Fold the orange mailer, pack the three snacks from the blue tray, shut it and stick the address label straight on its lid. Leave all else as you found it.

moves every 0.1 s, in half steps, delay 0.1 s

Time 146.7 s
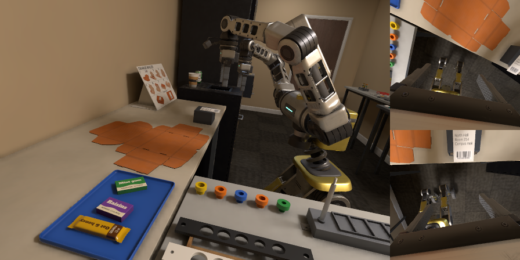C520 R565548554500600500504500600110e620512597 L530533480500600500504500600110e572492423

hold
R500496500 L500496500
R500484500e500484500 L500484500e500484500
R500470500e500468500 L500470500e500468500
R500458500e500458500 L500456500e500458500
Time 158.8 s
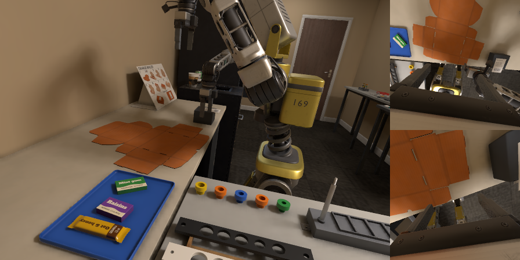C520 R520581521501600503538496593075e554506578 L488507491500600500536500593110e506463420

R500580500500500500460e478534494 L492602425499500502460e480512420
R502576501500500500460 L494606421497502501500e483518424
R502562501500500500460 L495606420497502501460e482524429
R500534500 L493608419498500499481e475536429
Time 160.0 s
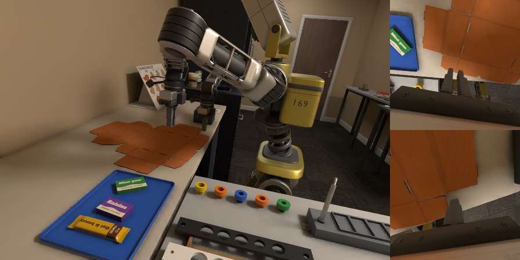C520 R520600521502600504538496593000e550514577 L482575441499600498537503593000e491502371

L491602429e522588443
L493592442e523574458
R500502500 L495578457
R500514500 L497556477
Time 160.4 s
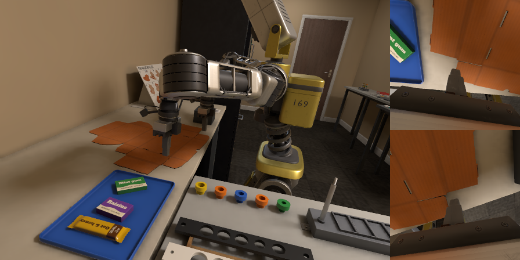C520 R520600521502600504538496593000e550514577 L481596427499600497538503592000e496518362

R500526500 L498538492
R499528502 L500528500
R502522501 L500520500
R500512500 L500512500
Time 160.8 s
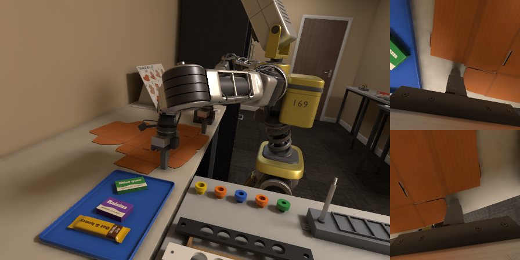C520 R520604521502600504538496593000e549517577 L480604425499600497538504592000e495520362

hold
hold
R496508488 L503508514
R493504477500502500500 L508502526
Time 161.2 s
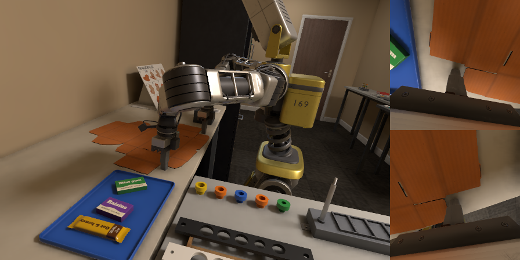C520 R520604521502600505538495592000e548517576 L480603425498600496538504592000e495520363

R490502473 L510502527
R495500485 L505500515
R497490493 L503488507
R496476491 L504476509
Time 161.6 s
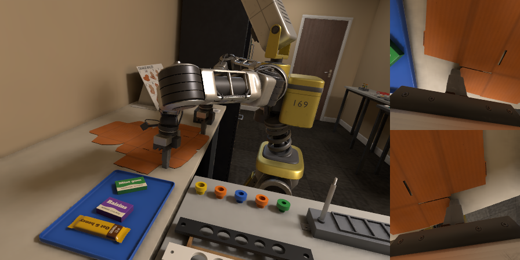C520 R519603519502600505539495592000e546517575 L481603428498600496538505592000e493520365

R496464488 L506464513
R494458482 L508458519
R491458476 L509456524
R489462472 L511460528
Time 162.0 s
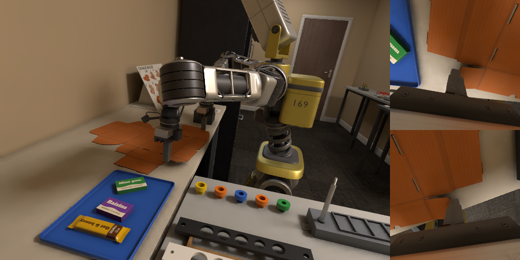C520 R518595517502600505539495592000e546513574 L482595430498600495538505592000e493517365

R490476478 L510478522
R495496490 L504496509
R503520511 L496520488
R510538527e521514520 L489538472
